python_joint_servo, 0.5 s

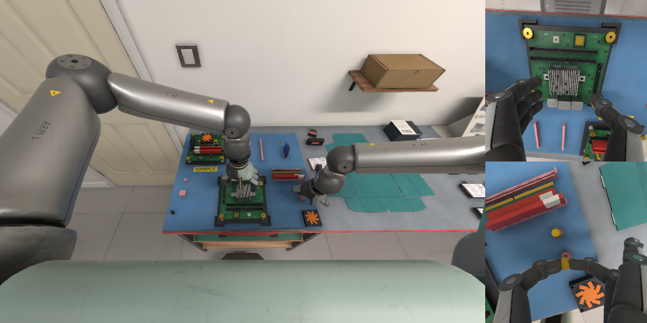R joints 91 54 -121 129 -63 -34 -95, 415 -265 52, 26 -6 -96, -25 -97 -1, 7, tips 0 -14 128, 23 92 138, 0 10 130, -23 91 138. L joints 98 13 -108 111 -69 1 96, 423 3 128, 1 -4 -100, 1 100 -4, 76, tips 0 48 145, 23 -46 146, 0 -46 146, -23 -46 147. Torso joints 772. Base. Head 0 54. Camera 129 -2 688, 58 0 -81, 0 -100 0
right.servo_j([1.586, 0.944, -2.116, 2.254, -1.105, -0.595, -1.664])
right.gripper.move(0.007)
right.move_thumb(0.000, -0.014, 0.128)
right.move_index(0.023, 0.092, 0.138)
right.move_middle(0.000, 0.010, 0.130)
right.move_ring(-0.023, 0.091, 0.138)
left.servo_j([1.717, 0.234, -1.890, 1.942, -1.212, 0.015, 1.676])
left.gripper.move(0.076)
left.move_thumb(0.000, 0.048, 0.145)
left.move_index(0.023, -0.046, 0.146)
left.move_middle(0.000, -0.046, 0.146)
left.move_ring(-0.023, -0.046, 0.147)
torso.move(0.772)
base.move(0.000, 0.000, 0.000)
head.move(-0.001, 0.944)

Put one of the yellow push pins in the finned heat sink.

right.servo_j([1.695, 0.912, -2.078, 2.332, -1.228, -0.495, -1.493])
right.gripper.move(0.000)
right.move_thumb(0.000, -0.004, 0.122)
right.move_index(0.023, 0.085, 0.143)
right.move_middle(0.000, -0.007, 0.118)
right.move_ring(-0.023, 0.085, 0.142)
left.servo_j([1.824, 0.602, -2.024, 2.172, -1.140, -0.034, 0.942])
torso.move(0.774)
